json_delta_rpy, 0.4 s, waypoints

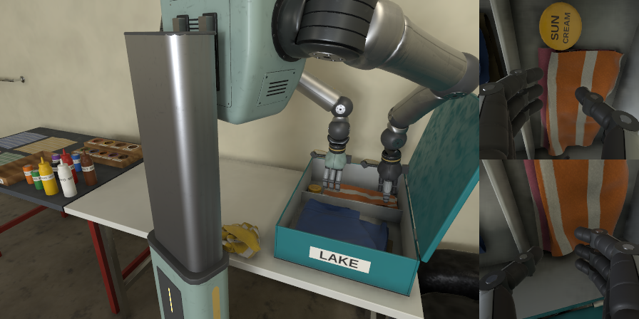R 622 -200 89, 20 -1 -98, 92 35 18, 39, tips 0 -30 145, 23 27 147, 0 27 147, -23 28 147. L 557 -22 90, 13 4 -99, 93 33 13, 40, tips 0 29 145, 23 -28 146, 0 -28 147, -23 -28 147. Base. Camera -406 -523 648, 62 67 -41, 73 -68 -1

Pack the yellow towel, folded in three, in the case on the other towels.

{"right": {"position": {"x": -5.0, "y": -1.0, "z": 28.7}, "rotation": {"roll": 0.5, "pitch": -0.5, "yaw": 0.0}, "grip": 0.32, "thumb": {"thumb_x": 0.0, "thumb_y": -0.4, "thumb_z": 0.0}, "index": {"index_x": 0.0, "index_y": 0.7, "index_z": 0.1}, "middle": {"middle_x": 0.0, "middle_y": 0.0, "middle_z": -0.5}, "ring": {"ring_x": 0.0, "ring_y": 0.5, "ring_z": 0.2}}, "left": {"position": {"x": -6.2, "y": -1.3, "z": 28.4}, "rotation": {"roll": 0.4, "pitch": -0.7, "yaw": 0.1}, "grip": 0.32, "thumb": {"thumb_x": 0.0, "thumb_y": 0.7, "thumb_z": 0.1}, "index": {"index_x": 0.0, "index_y": -0.6, "index_z": 0.7}, "middle": {"middle_x": 0.0, "middle_y": -0.3, "middle_z": 0.0}, "ring": {"ring_x": 0.0, "ring_y": 0.1, "ring_z": -0.3}}, "base": {"forward": 0.0, "left": -0.2, "turn_left": 0.0}}
